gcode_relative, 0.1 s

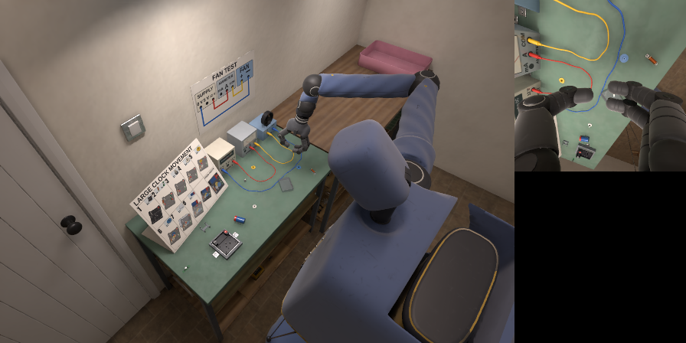R 614 -466 159, 13 13 -98, -94 -29 -16, 20, tips 0 -22 158, 15 21 160, -15 21 160. Base. Camera 2 434 1233, 44 -48 -76, -74 -68 -1

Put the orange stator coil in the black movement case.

G91 G1 X-9.8 Y-5.3 Z-8.5 A-1.3 B-0.2 C3.9 S20.4
